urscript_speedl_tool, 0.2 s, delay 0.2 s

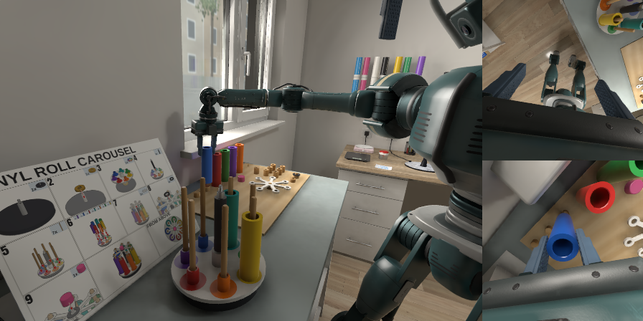R -123 251 938, -5 100 8, 85 0 53, 42. L 210 -77 311, 0 100 0, -32 0 95, 110. Base. Camera 426, 1 29 96, 100 -4 0

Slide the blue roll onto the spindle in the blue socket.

speedl(in_tool([-0.159, -0.103, -0.141, 0.06, 0.01, -0.51]), a=5) # right
rq_move(168) # right
speedl(in_tool([0.000, 0.000, 0.000, 0.00, 0.00, 0.00]), a=5) # left
rq_move(0) # left
set_base([0.000, 0.000, 0.00])
